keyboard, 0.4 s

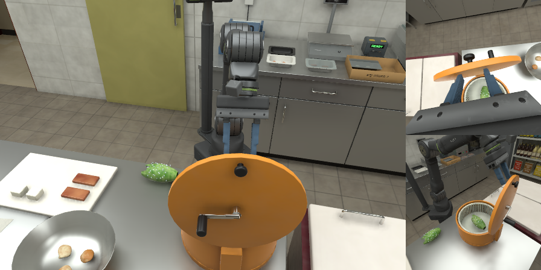R 82 443 529, -4 84 -54, -100 0 6, 48. Camera 951, 0 60 80, 100 0 0

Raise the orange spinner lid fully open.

> a3 f6 s40 k8
